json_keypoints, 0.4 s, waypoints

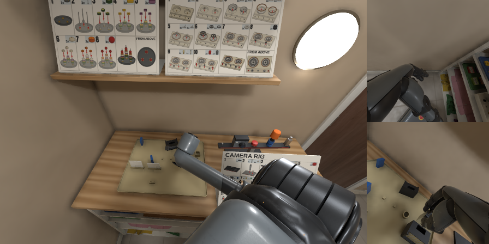R 465 -358 1033, 1 -2 -100, 76 -65 2, 13, tips 17 30 123, 25 61 124, 6 59 124, -14 43 57. L 245 303 725, 26 -76 -60, -49 -64 59, 96, tips 17 13 122, 29 -106 123, 6 -107 125, -18 -107 121. Base. Head -40 42. Camera 114 -54 1655, 57 -48 -67, -64 -77 0
{"right": {"points": [463.8, -355.8, 1153.1, 452.6, -347.7, 1032.8, 477.7, -369.2, 1033.5], "thumb": [17.0, 30.4, 123.3], "index": [24.8, 60.9, 124.3], "middle": [5.6, 59.1, 124.3], "ring": [-13.5, 42.5, 57.2]}, "left": {"points": [213.9, 394.0, 797.1, 216.4, 266.1, 759.6, 273.8, 340.0, 691.0], "thumb": [16.9, 12.7, 121.9], "index": [29.1, -106.0, 123.5], "middle": [5.6, -106.9, 124.6], "ring": [-18.0, -107.0, 121.0]}, "base": [0.0, 0.0, 0.000], "head": [-0.697, 0.732]}

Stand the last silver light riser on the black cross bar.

{"right": {"points": [431.2, -436.7, 1189.3, 424.8, -435.9, 1069.0, 440.8, -447.8, 1069.8], "thumb": [17.8, 40.4, 121.3], "index": [24.8, 56.0, 123.3], "middle": [5.6, 53.4, 122.3], "ring": [-13.5, 43.3, 56.4]}, "left": {"points": [214.0, 394.2, 796.9, 216.6, 266.3, 759.4, 273.9, 340.2, 690.8]}, "base": [0.0, -0.1, 0.000]}
